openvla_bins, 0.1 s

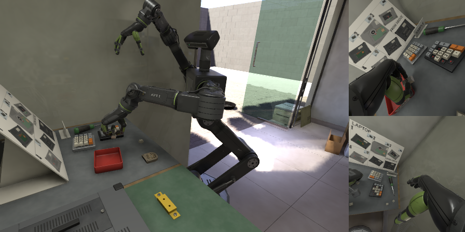R -212 -304 901, -4 93 37, -99 1 -13, 96, tips 15 -12 123, 21 106 124, 4 106 125, -13 107 122, -28 104 102. L -258 86 803, -4 93 36, 99 -1 13, 4, tips 18 -32 107, 18 -59 108, 6 -43 72, -10 -40 63, -21 -39 57. Base. Camera 456, 4 -93 -37

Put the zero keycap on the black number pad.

128 128 128 128 128 128 255 128 128 128 128 128 128 128 128 128 128 128 128 128 128 128 126 123 140 128 121 125 5 128 128 128 128 128 128 128 128 128 128 128 128 128 128 128 128 128 128
